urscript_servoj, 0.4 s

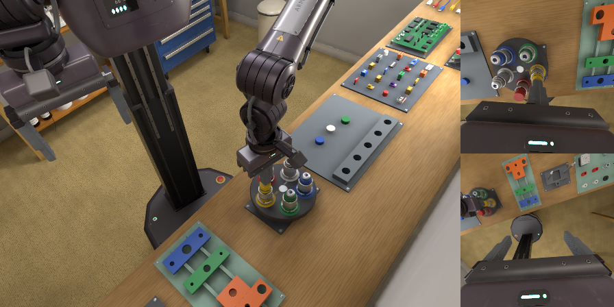R joints -29 136 50 123 -75 38 159, 396 -206 1257, 0 0 -100, 0 -100 0, 110. L joints 85 22 -105 90 -73 -5 160, 470 68 983, 0 0 -100, 3 -100 0, 0. Torso joints 883. Base. Camera 812 -183 1581, -58 29 -76, 55 83 -10
servoj([-0.5052, 2.3673, 0.8778, 2.1502, -1.3038, 0.6567, 2.7759]) # right
rq_move(0) # right
servoj([1.4852, 0.3778, -1.8350, 1.5642, -1.2769, -0.0824, 2.7861]) # left
rq_move(255) # left
set_torso([0.883])
set_base([0.000, 0.000, 0.0000])

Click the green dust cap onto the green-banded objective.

servoj([-0.5052, 2.3664, 0.8788, 2.1532, -1.3032, 0.6554, 2.7789]) # right
servoj([1.4911, 0.5527, -1.8370, 1.7012, -1.2714, -0.1159, 2.7418]) # left
rq_move(169) # left
set_base([0.000, 0.000, 0.0003])
